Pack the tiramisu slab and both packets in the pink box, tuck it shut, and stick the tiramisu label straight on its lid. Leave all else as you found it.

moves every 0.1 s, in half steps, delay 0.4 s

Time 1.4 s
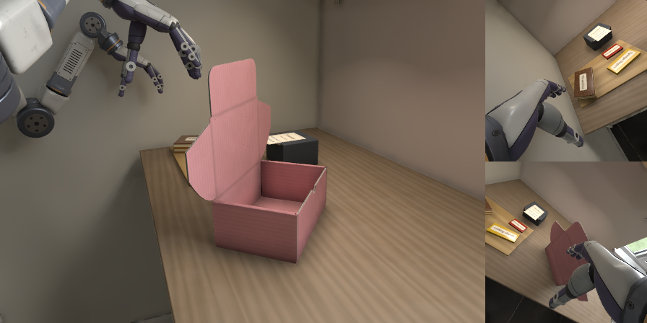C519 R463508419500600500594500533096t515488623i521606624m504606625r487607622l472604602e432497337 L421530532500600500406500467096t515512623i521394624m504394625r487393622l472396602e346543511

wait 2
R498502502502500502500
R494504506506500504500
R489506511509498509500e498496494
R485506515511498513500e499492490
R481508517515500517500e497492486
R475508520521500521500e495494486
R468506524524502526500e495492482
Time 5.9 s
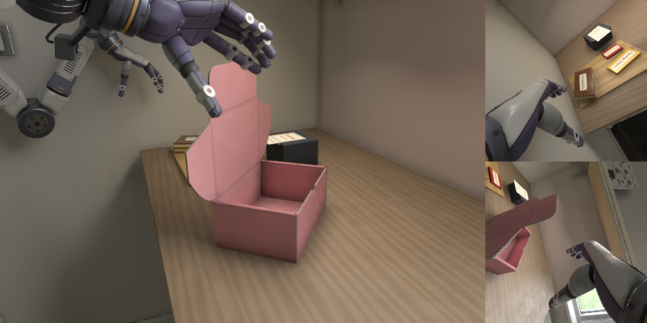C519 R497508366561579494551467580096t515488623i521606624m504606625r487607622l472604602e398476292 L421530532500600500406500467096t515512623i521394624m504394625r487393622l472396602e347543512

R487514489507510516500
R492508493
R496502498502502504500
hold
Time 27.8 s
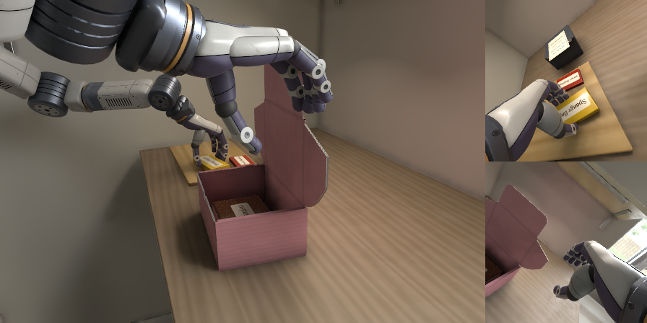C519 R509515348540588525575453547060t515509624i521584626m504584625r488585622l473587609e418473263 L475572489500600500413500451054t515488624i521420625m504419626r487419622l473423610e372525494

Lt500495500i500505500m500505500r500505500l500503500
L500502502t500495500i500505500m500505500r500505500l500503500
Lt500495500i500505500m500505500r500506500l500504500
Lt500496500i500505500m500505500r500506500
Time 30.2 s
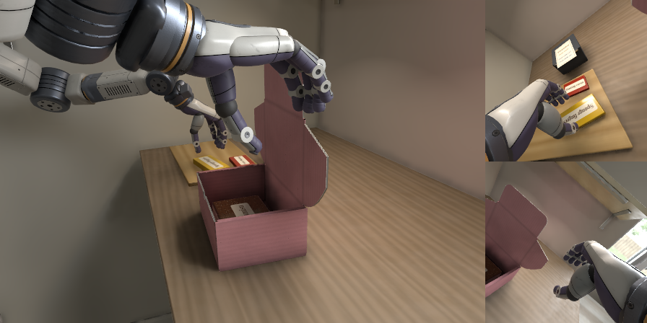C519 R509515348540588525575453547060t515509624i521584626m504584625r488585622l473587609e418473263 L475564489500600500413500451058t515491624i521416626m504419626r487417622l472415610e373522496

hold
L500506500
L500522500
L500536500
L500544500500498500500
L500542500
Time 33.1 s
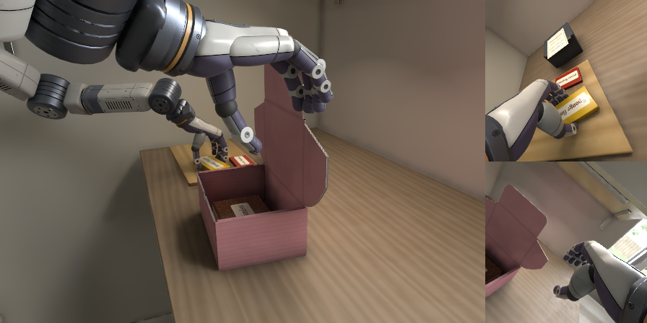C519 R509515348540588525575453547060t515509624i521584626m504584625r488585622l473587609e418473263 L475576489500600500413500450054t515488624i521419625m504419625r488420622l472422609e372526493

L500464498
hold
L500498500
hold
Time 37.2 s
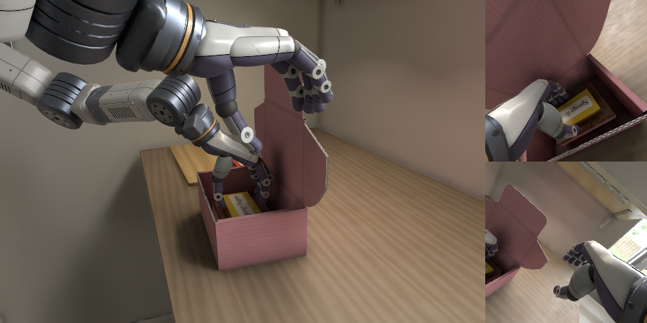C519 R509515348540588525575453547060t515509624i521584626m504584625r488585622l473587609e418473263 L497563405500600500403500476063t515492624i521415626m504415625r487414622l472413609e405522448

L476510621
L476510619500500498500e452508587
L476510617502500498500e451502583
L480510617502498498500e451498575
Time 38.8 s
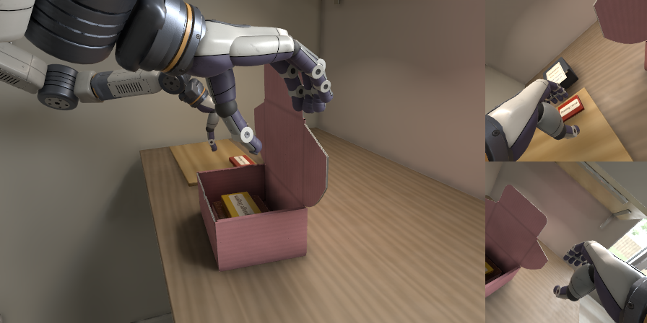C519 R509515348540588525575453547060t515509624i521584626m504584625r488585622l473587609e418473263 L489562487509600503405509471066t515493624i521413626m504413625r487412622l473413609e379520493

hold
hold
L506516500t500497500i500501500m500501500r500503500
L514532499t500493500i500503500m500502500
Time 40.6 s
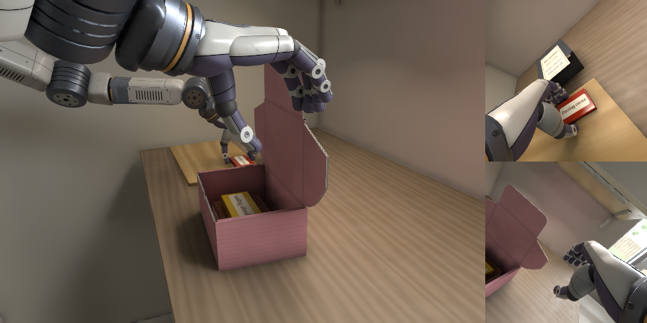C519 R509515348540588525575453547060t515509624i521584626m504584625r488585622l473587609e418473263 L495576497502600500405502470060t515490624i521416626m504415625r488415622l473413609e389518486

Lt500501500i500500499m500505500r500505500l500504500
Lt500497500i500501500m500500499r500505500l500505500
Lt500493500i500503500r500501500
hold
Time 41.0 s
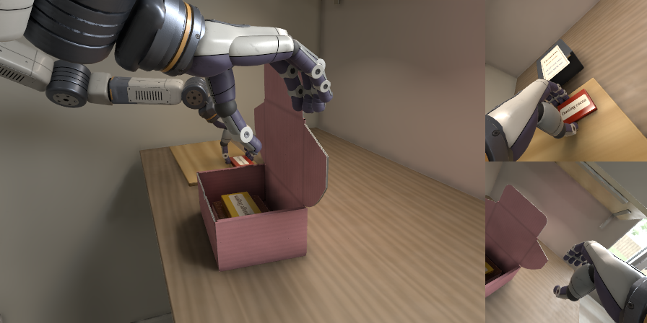C519 R509515348540588525575453547060t515509624i521584626m504584625r488585622l473587609e418473263 L495576497502600500405502470051t515488624i521422626m504421625r488421622l472419609e389518486

Lm500501500
Lt500493499m500502500l500501500
hold
hold
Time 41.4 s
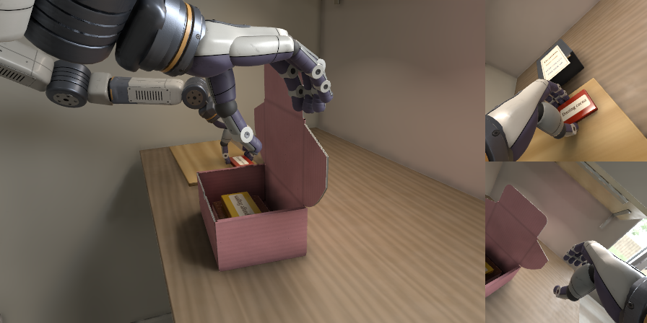C519 R509515348540588525575453547060t515509624i521584626m504584625r488585622l473587609e418473263 L495576497502600500405502470051t515488625i521423625m504423625r487425622l472425609e389518486

L496494500i500504499
L490484497
L480466495
L472454492
L469446490
L471448490500500502500
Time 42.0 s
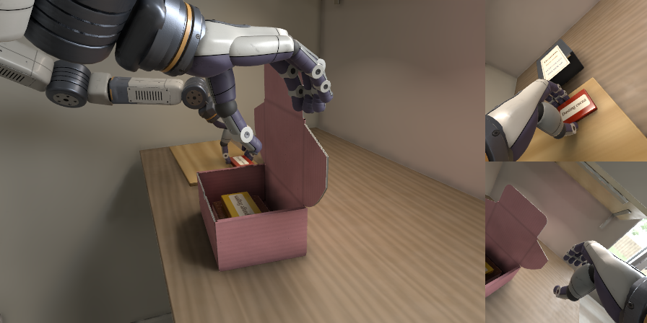C519 R509515348540588525575453547060t515509624i521584626m504584625r488585622l473587609e418473263 L495576497502600500405502470049t515487624i521423626m504423625r487424622l472427609e389518486

L480466493
hold
hold
hold
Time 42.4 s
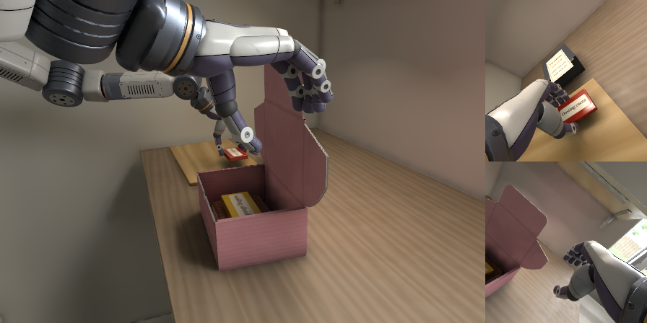C519 R509515348540588525575453547060t515509624i521584626m504584625r488585622l473587609e418473263 L490567495502600501405502470049t515487624i521423625m504423625r487424622l472427609e383518492

hold
L499482478
L497464452500502500500
L497446422e510492499
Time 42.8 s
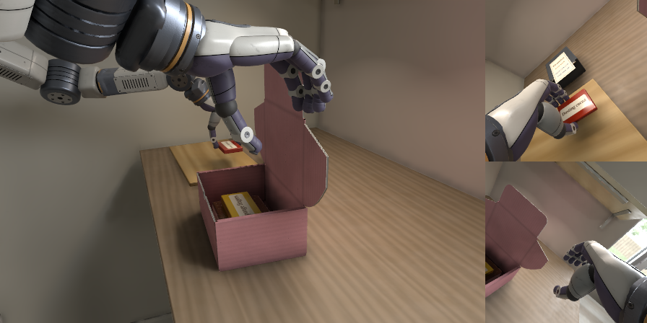C519 R509515348540588525575453547060t515509624i521584626m504584625r488585622l473587609e418473263 L488563494501600501405501470049t515487624i521423625m504423625r487424622l472427609e381517494

L494442405500504500500
L493448391
L493462385500504502500
L494478381
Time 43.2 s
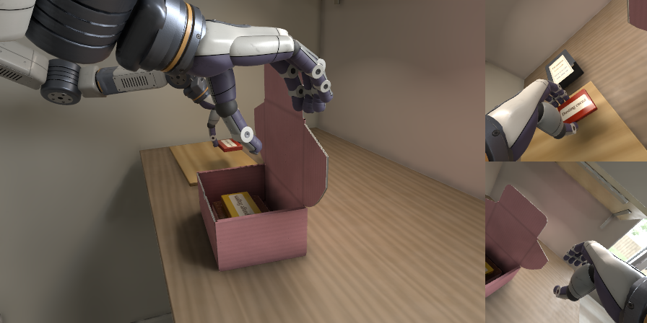C519 R509515348540588525575453547060t515509624i521584626m504584625r488585622l473587609e418473263 L488560490501600500404502470049t515487624i521423625m504423625r487424622l472427609e381517494

L494488379500504502500
L494494377
L496494377498504502500e537508448
L504496380e542504441
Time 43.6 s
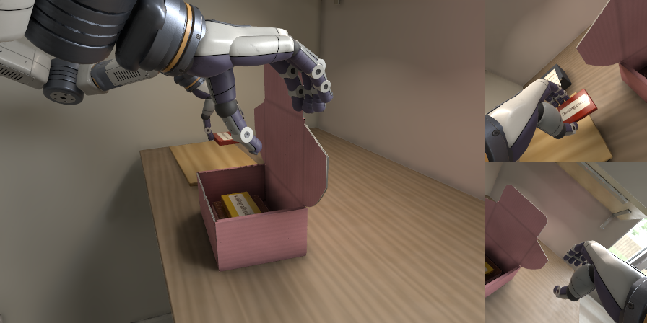C519 R509515348540588525575453547060t515509624i521584626m504584625r488585622l473587609e418473263 L487550470501600501404502472049t515487624i521423625m504423625r487424622l472427609e385517491

L514498381e547500431
L528504382500502502500
L536510384t499494500i500503500
L541520392500502500500
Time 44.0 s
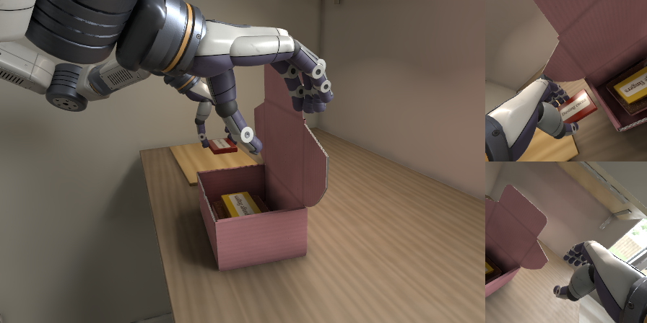C519 R509515348540588525575453547060t515509624i521584626m504584625r488585622l473587609e418473263 L486548445501600500403501475049t515487624i521423625m504423625r487424622l472427609e392520481

L536534406
L526554440
L512568475t499495500i500502500
L502566496t500498500i500501500m500501500r500501500
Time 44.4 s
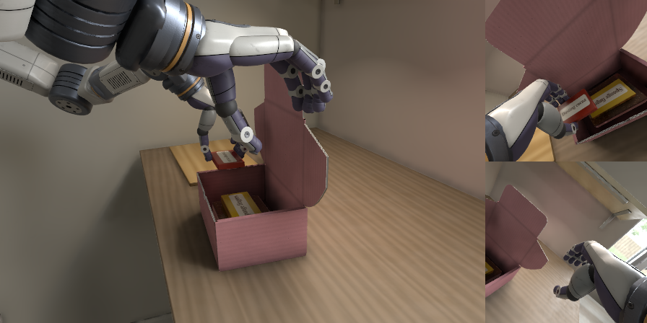C519 R509515348540588525575453547060t515509624i521584626m504584625r488585622l473587609e418473263 L491549422499600500403499476049t515487624i521423625m504423625r487424622l472427609e402519465

L500548502t500501500i500499500m500499500r500499500l500499500
L498526500t500503500i500497500m500496500r500496500l500496500
Lt500504500i500495500m500495500r500495500l500495500
L500500500l500496500
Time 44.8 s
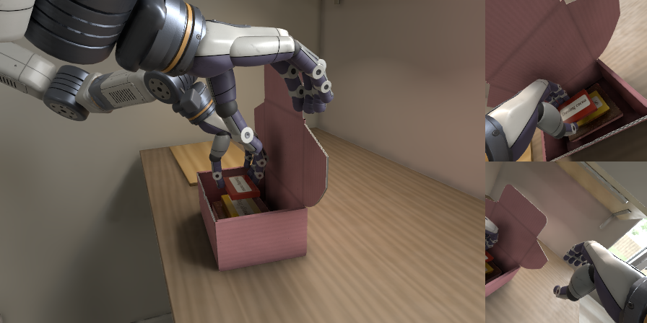C519 R509515348540588525575453547060t515509624i521584626m504584625r488585622l473587609e418473263 L496558409499600500403499476050t515487625i521423625m504423625r487424622l472427609e406520452

Lt500501500i500497500m500497500r500495500l500491500
Lt500499500i500498500r500497500
hold
hold
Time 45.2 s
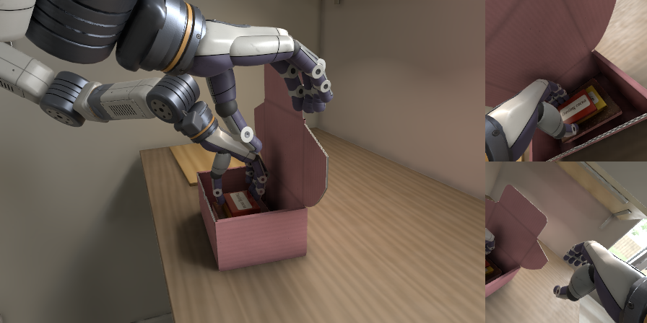C519 R509515348540588525575453547060t515509624i521584626m504584625r488585622l473587609e418473263 L496565409500600500403500476056t515490625i521420625m504419625r487420622l472423609e404522451

Rt505502501i500504500m500501500
Rt529517499i501519497m500511501r499504500l500501500
Rt550541487i503537489m500534499r499517500l497508498
Rt548562469i505545479m500552488r497542489l493519492
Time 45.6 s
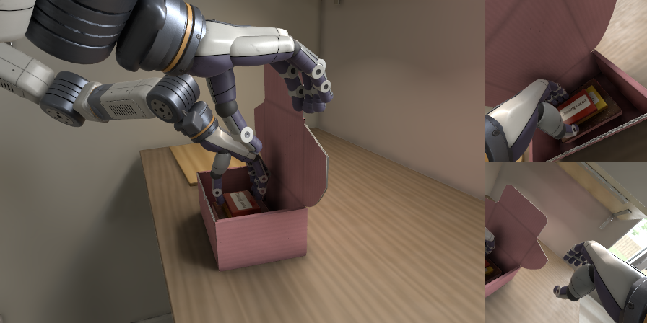C519 R509515348540588525575453547060t515509624i521584626m504584625r488585622l473587609e418473263 L496565409500600500403500476059t515491625i521417625m504417625r487416622l472414609e404522452

Rt519570456i504533481m500551478r496548481l490526485
Rt489555463i502517487m500532479r496536479l492523483
Rt483530479i501509492r498517486l495517484
Rt492510493i501507493m500505495r499507492
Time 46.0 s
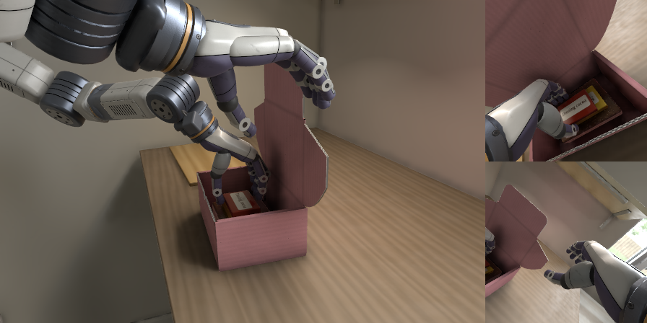C519 R509515348540588525575453547060t558536619i523613619m504609626r487598622l471592608e418473263 L496565409500600500403500476059t515491625i521417625m504417625r487416622l472414609e404522452

Rt494504498i501504495
Rl499501499 L500486500e506490506
Rr500501500 L500456500
L493434514500504498500
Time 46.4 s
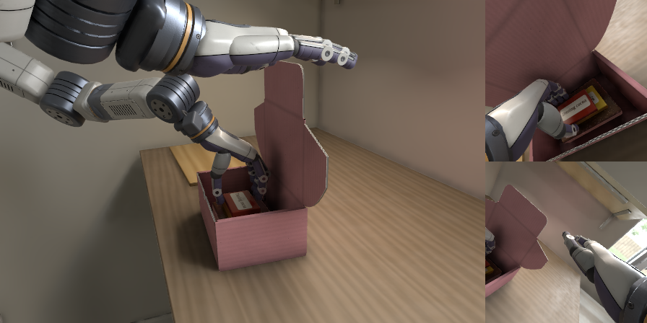C519 R509515348540588525575453547030t560601575i526641600m504652604r483643600l461621588e418473263 L496565409500600500403500476059t515491625i521417625m504417625r487416622l472414609e404522452

L479430539500510496500
R499498514500502498500 L462452566498520494500
R499496542502504496500 L449480583497530490500
R497496574504504494500 L442506586497536488500e424520617
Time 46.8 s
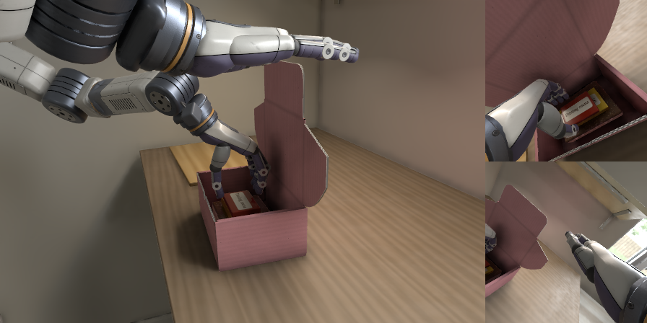C519 R509515348540588525575453547030t556604575i527643597m504653602r482646597l460623585e418473263 L496559409500600500403500477059t515491625i521417625m504417625r487416622l472414609e405521453

R498496600505506490500 L445514575497538488500
R499496612505508488500 L450514557497540488500
R496498618507510488500e559536574 L453512545497540486500
R492500618505510490500 L455514537497540486500
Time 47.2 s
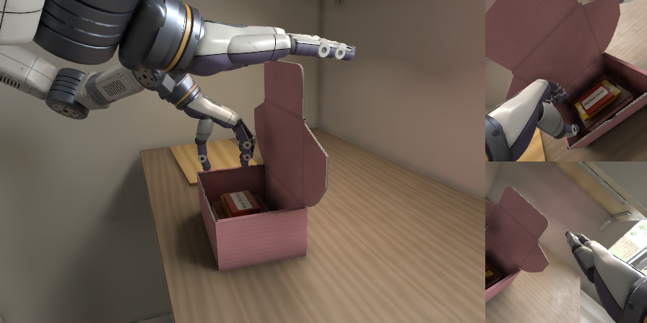C519 R509515353542587525575451545030t555604575i527643597m504653602r482645598l460623585e419474264 L488551422506600499400506492059t515491625i521416625m504416625r487416622l472414609e399522468

R486504619505508492500 L458514531497538486500
R484508619503508492500 L462514526497538488500
R485510615503508492500e544532599 L463514522497540488500
R486508599503506492500e534522590 L469512516497534488500
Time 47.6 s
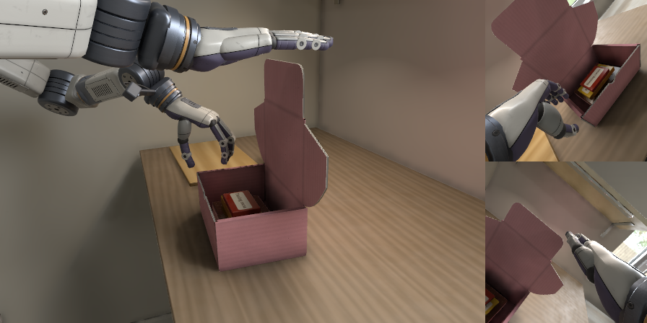C519 R509514375549583526573444539030t555604575i527643597m504653602r482645598l460623585e429481276 L478554433514599495403515519059t515491625i521416625m504416625r487416622l472414609e383523487

R489506575502504494500 L477508511499526492500
R493504548 L486506503498516496500
R497502520
hold
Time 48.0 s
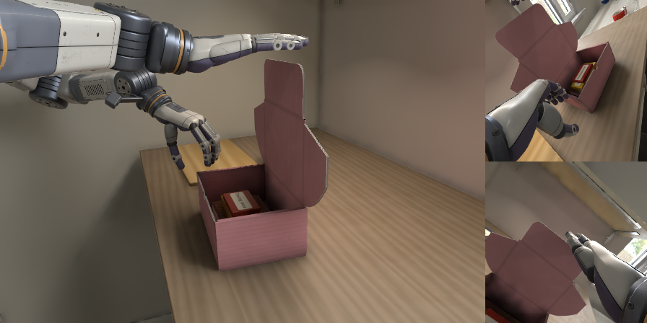C519 R505515398555580525573440533030t555604575i527643597m504653602r482645598l460623585e439488295 L471557437521597488413524544059t515491625i521416625m504416625r487416622l472414609e372521498

L500500500500500500500
hold
Lt501499500
Lt516493501i501490499m500496501r500499500
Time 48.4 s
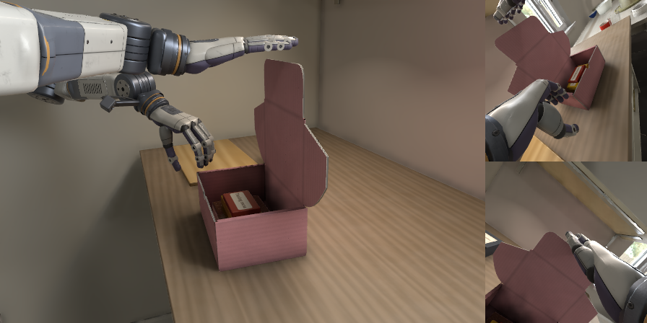C519 R504516407557579525572438532030t555604575i527643597m504653602r482645598l460623585e442491305 L468558438523596485419527551059t515491625i521416625m504416625r487416622l472414609e368518501

Lt543469493i502469493m500481502r499489500l499497499
Lt553446477i504453482m500456495r498471497l496490497
R500500500 Lt535431460i504461480m500444481r497454486l491475487
Lt499435456i503474480m501459481r496455478l490469479
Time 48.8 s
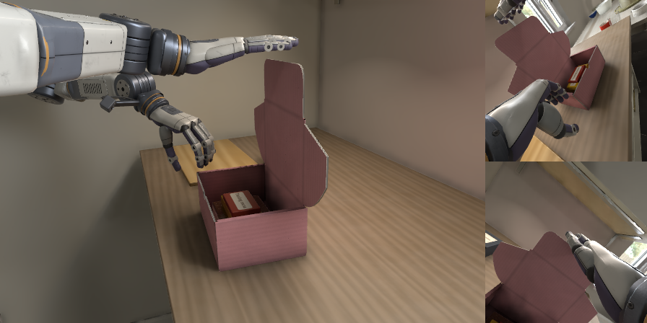C519 R504516407557579525572438532030t555604575i527643597m504653602r482645598l460623585e442491305 L468558438523596485419528551059t516490625i521416625m504416625r487416622l472414609e368518501

Lt483459472m501481487r498477485
Lt483482489i501493493m500491492r499491491
Lt491495498m500494493r499494494l499496495
R500504500 L502504498t496498499
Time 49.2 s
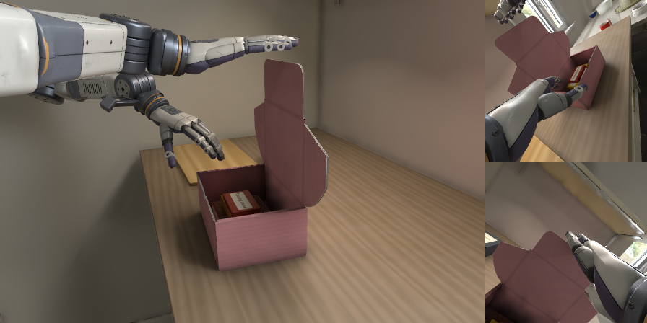C519 R504516407557579525572438532030t555604575i527643597m504653602r482645598l460623585e442491305 L468558438523596485419527551046t576426594i525367607m504362615r484375614l465395601e368518501

R500520500 L504532494m500498498
R498536500 L505562488r500499498
R490538497 L505574490r500499498
R482528495 L502568496
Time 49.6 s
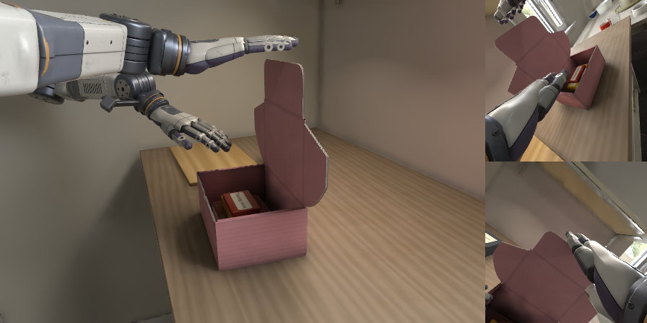C519 R504516407557579525572438532030t555604575i527643597m504653602r482645598l460623585e442491305 L468558438523596485419528551030t556397575i527357597m504348603r482356599l460378586e368518501

R470524492503500492500 L500558500r500499498
R464528492507500486500r500501499e485534487 L498552502
R462540494509500483500i500498502e481544487 L498542502r499502502
R468552494509500481500e479550491 Lr499503504
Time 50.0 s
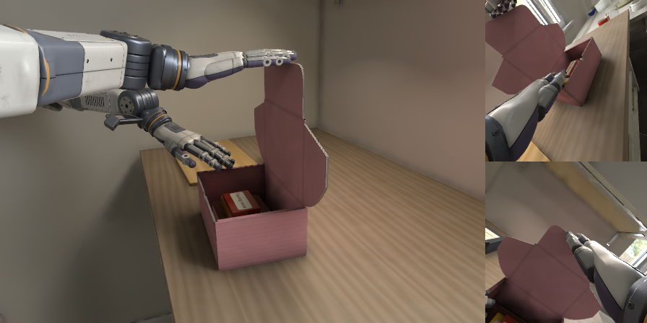C519 R503522407557579525572438532030t555604575i527644596m504653602r482645597l460623585e441494305 L470569436523596485419527551030t555396574i527357597m504347602r482356599l460377585e368522498

R466564492507500482500m501499501 Lr499505506
R465574488505500488500i499498503 L498524502r499506508
R471584488r499496505 Lm500502503r500507509
R483590491i499495507r499494507e480536499 Lm500503503r500508509
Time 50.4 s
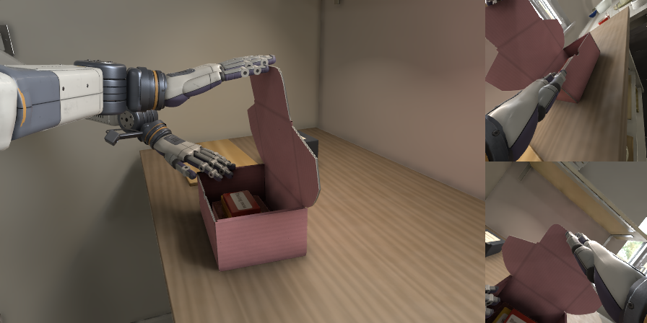C519 R496525405565570529564429528031t555604575i527646593m504655601r482648594l460623585e439500302 L470574436528595484420532551030t555396574i527357597m504345601r482349589l460377585e367525496

R494584496i499494507m499495506r499494507e486528505 Lm501503503r501509510
R502572496i499494508m499496505r499493507e488524507 Lm501504504r501509511
R510564499500502504500i499494507e491522511 Lr500509511
R520560501e493520516 Lm500503503r500509510
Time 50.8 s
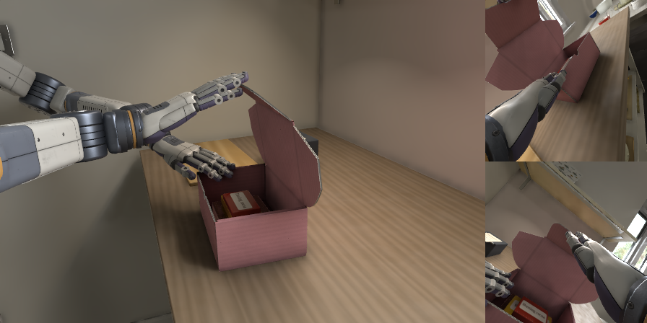C519 R488536403572562532556422526033t555604575i527647592m505656599r483649592l460623585e433511300 L470574436528595484420532551031t555396574i527357597m504344599r481349589l460377585e367525496

R528554504i498495505m500501499r498497503e497516520 Lm500503503r500509510
R526546502i498497503 Lm500503504r500509510
R501524488499500508500m499501499 L498524502m500503504r500509510
R470506466497500512500i498501499m499501498 Lm500502503r500509510
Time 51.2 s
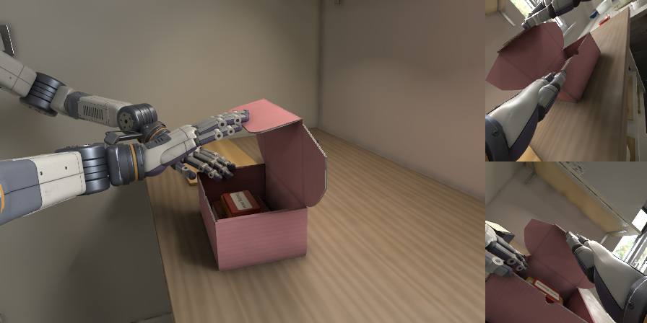C519 R487549403571563531557422526028t555604575i528641600m505652604r483643598l460623585e431516301 L470574436529594484421533551029t555396574i527357597m505347602r482349589l460377585e367525496

R450492437495502518500i499503497r498498503e486476431 Lm499502502r500508509
R452490413493502520500i500504495m499500500e480464412 Lr500508509
R483490397493500520500i501503496e476450404 Lm499502502r500508509
R517494389495500518500r498499501e472442406 Lr500508508
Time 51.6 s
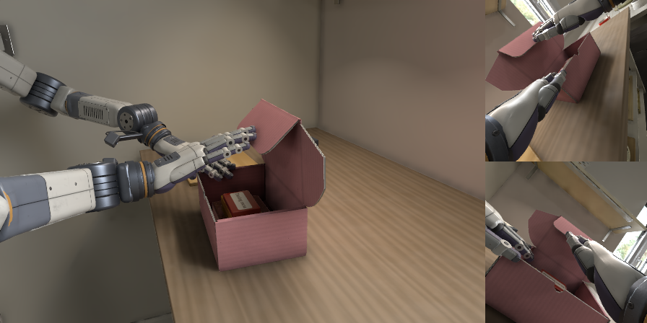C519 R489556402570565531559424527027t555604575i526639602m505654602r483643599l460623585e430518303 L470574436529594484421533551029t555396574i527357597m505347603r482349590l460377585e367525496

R538496384495500516500m499498502r501502497e468438410
R539496386495500514500r501503497e465440420
R540494384495500514500r501503497e461440425 Lr500512513
R539496388495500514500e460444435 Lm500503504r500515516
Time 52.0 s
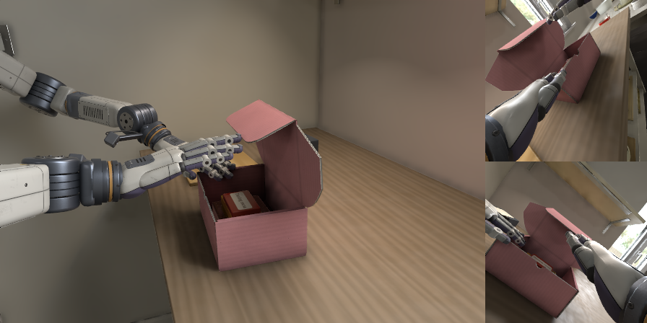C519 R482554384562574527567433531030t555604575i526643597m505654601r481641601l460623585e426512287 L470574436529594484421533551029t555396574i527357597m504347602r482349590l460377585e367525496

R547496391495500514500e463450448 Lr500513516
R561498398493500514500e473454460 Lr500517518
R583500427495500512500e501468490 Lr499514516
R605502463495498510500 Lr499514516
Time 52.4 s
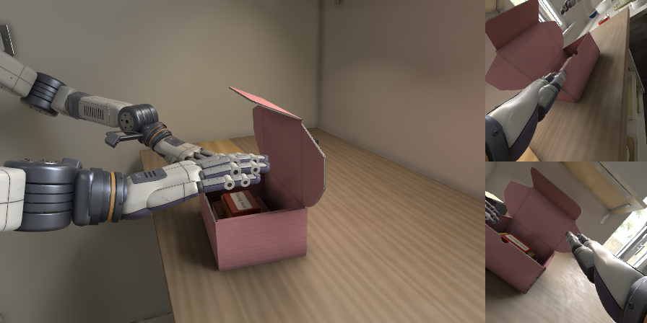C519 R489553361555580524573440533029t555604575i526643597m504653602r482645598l460623585e420500270 L470574436528595484420532551030t555396574i527357597m504346601r482349588l460377585e367525496

R616504500495498508500 Lr500517518
R621506522496498506500 Lr500516518
R620506534498498504500 Lm501502502r500517519
R610506537498498504500 Lm501501502
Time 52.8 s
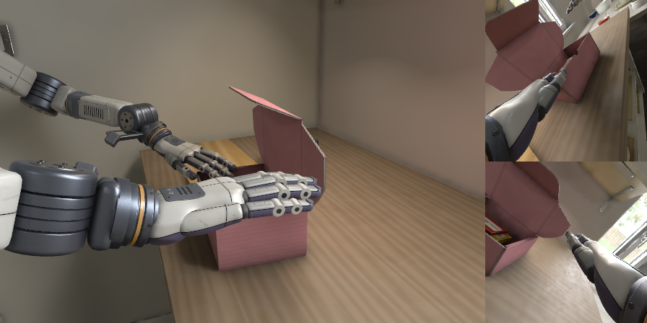C519 R502553344548585522578448535029t555604575i526643597m504653602r482645597l460623585e415491263 L470574436528595484421532551029t555396574i527357597m504347602r482350590l460377585e367525496

R561504542498498502500e548490563
R509502549 Lm501501501r500519519
R461504542 Lr500517518
R436504528 Lr500518518
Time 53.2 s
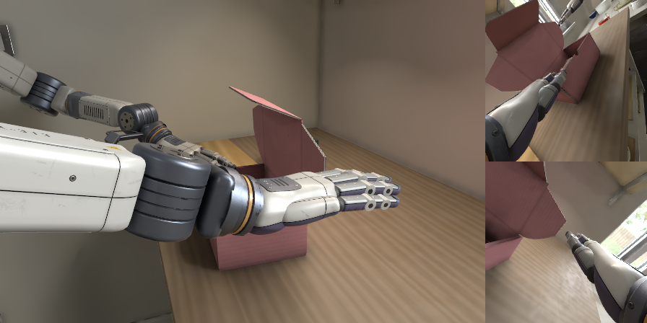C519 R525554347544588521579452537029t555604575i526643597m504653602r482645597l460623585e427491275 L470574436529594484421533551029t555396574i527357597m504348603r482350591l460377585e367525496

R428504527500504500500 Lr500519518
R427504537500508502500t503499499 Lr501520518
R431504550498514502500t505499499e498508500 Lr501520518
R434504556498520500500e509508515 Lm502500499
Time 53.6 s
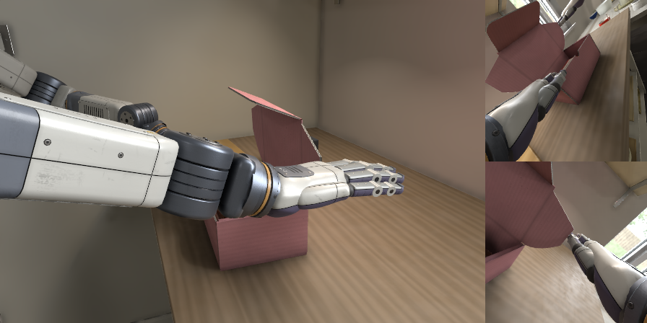C519 R525554355543588520579452538028t552605575i526643597m504653602r482645597l460623585e433489283 L470573436529594484421533551030t555396574i527357597m504347603r482352594l460377585e367525496

R442504562498524500500 Lr501519518
R454504567498524500500t505499500 Lm502499498r501520518
R470504568498522502500t506498500 Lr502520518
R482502563498520500500 Lm501499497
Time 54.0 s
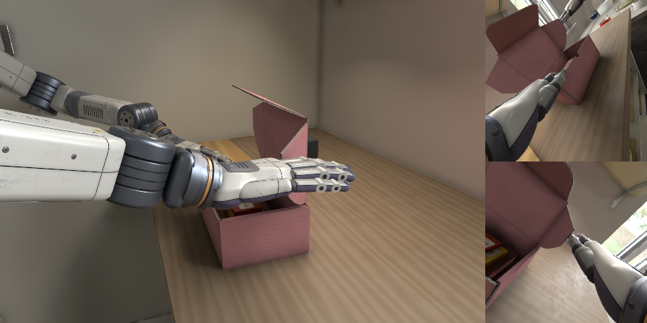C519 R511553361544588518582452531028t552605574i526643597m504653602r482645597l460623585e430491279 L470573436530594484421534551029t555396574i527357597m504348604r482354596l460377585e367525496

R493502542t503499499 Lm501499497r502521519
R499504520500504500500t504499499 Lm501499496
Lm501498495r501522519
Lm500498495
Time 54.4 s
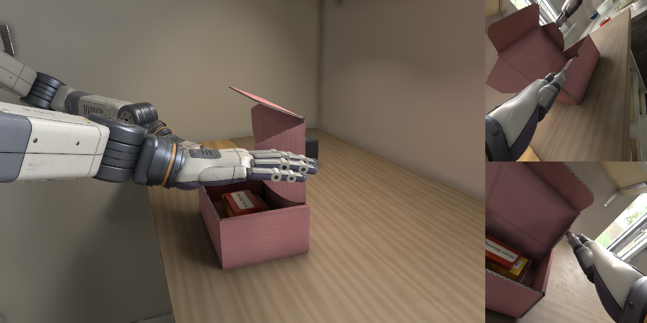C519 R502554373546588510586453518029t555604574i526643597m504653602r482645597l460623585e434495287 L470573436530594484421534551029t555396574i527357597m505348604r482354596l460377585e367525496

Lm499500500
Rt503499500 Lm499503504r502523520
Lm499503504r502524520
R506504504t503498501 Lm500501502
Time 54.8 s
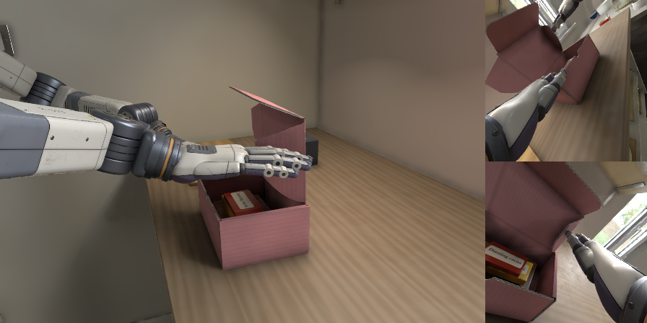C519 R501554376547588509587452514029t557604574i526643597m504653602r482645597l460623585e436497292 L470573436530594484421534551030t555396574i527357597m506347600r482353595l460377585e367525496

Lr501524521
Rt501499501 Lm500499499
R504504504t500500501 Lm500499499r502524520
Rt499500500 Lr502525521
